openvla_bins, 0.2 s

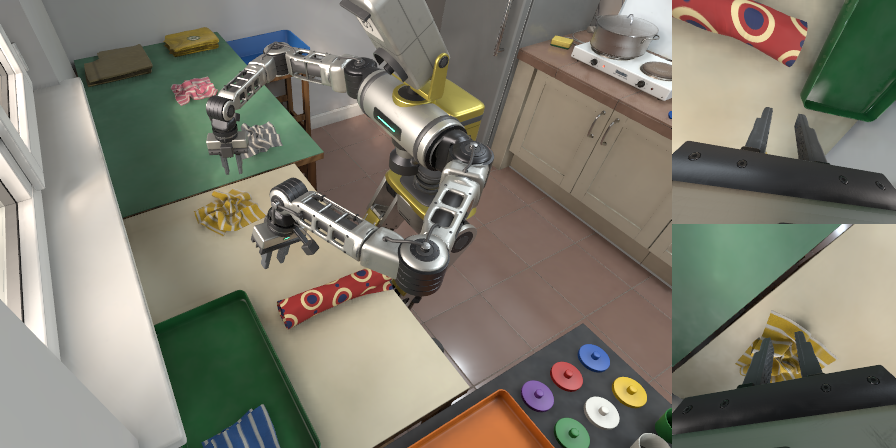R -312 -166 1308, 0 70 72, 100 -6 7, 29. L -145 83 992, -26 66 71, -79 28 -54, 30. Base. Camera 919, 0 -70 -72

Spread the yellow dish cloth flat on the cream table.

126 129 129 128 113 112 67 122 108 154 132 132 124 71 128 128 128
